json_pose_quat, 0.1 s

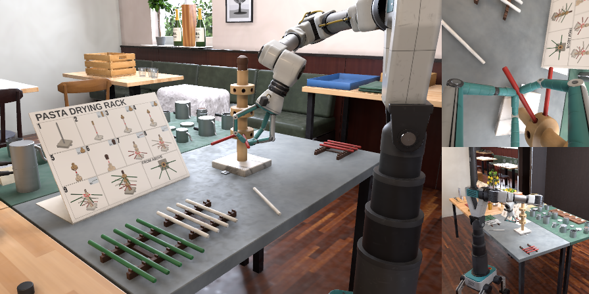R 434 -125 98, 44 16 -88, 72 -65 25, 4, tips 0 -5 167, 13 8 167, -5 2 167. Base. Camera 172 1029 470, 27 -92 -29, -96 -28 -1
{"arm": {"position": [0.434, -0.125, 0.098], "rotation": [0.026, 0.875, 0.419, 0.240], "gripper": 0.004, "thumb": [0.000, -0.005, 0.167], "index": [0.013, 0.008, 0.167], "middle": [-0.005, 0.002, 0.167]}, "base": [0.000, 0.000, 0.000]}

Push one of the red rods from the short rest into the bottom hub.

{"arm": {"position": [0.436, -0.131, 0.098], "rotation": [0.025, 0.875, 0.419, 0.240], "gripper": 0.000, "thumb": [0.000, 0.000, 0.163], "index": [0.005, 0.003, 0.163], "middle": [0.000, 0.000, 0.164]}}
